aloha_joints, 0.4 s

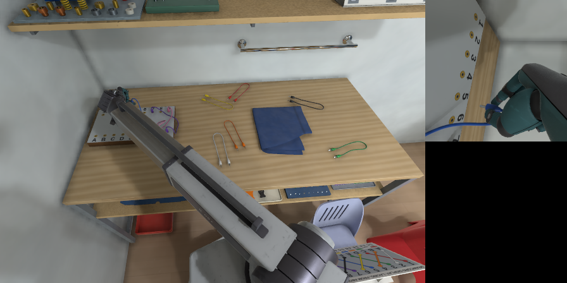R joints -41 87 283 -41 -47 -6, 792 495 938, 51 -49 -71, 66 75 -4, 0, tips 17 42 122, 16 64 122, 7 33 71, -8 29 65, -17 30 58. Torso joints 635. Base. Head -5 53. Camera 28 167 1606, 60 -5 -80, -8 -100 0
[-0.716, 1.520, 0.283, -0.714, -0.824, -0.113, 0.00, 0.017, 0.042, 0.122, 0.016, 0.064, 0.122, 0.007, 0.033, 0.071, -0.008, 0.029, 0.065, -0.017, 0.030, 0.058, 0.635, 0.000, 0.000, 0.000, -0.081, 0.929]

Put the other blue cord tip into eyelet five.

[-0.721, 1.467, 0.290, -0.762, -0.773, -0.084, 0.00, 0.017, 0.047, 0.120, 0.017, 0.057, 0.121, 0.007, 0.033, 0.070, -0.008, 0.029, 0.064, -0.017, 0.031, 0.058, 0.635, 0.000, 0.000, 0.000, -0.081, 0.929]
